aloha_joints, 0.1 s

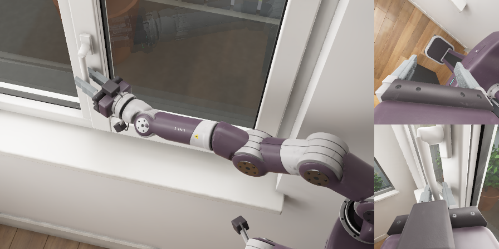R joints 12 70 36 2 -140 23 142, 813 -400 1117, 90 -44 0, -44 -90 0, 30. L joints -25 6 -4 131 20 48 126, 297 20 1129, -9 -23 -97, -90 -39 18, 94. Torso joints 764. Camera 405 418 2231, 9 -55 -83, -98 -21 4
[-0.428, 0.103, -0.072, 2.281, 0.341, 0.839, 2.195, 1.00, 0.202, 1.220, 0.621, 0.032, -2.437, 0.393, 2.471, 0.32, 0.764]

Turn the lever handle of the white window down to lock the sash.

[-0.426, 0.101, -0.071, 2.277, 0.340, 0.843, 2.194, 1.00, 0.199, 1.147, 0.710, 0.042, -2.472, 0.414, 2.511, 0.32, 0.763]
